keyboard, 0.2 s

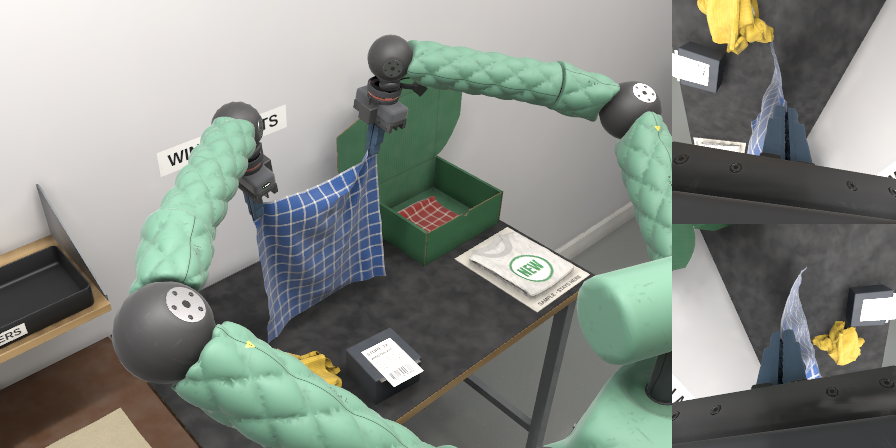R 66 803 1363, -14 99 7, 62 14 -77, 2. L -166 823 1167, 6 98 21, -67 -12 73, 2. Base. Camera 1223, -1 59 81, 100 2 0

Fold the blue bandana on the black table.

R> d2 f8 k1 j1 L> a9 r6 s8 k1 e1 j3 x2
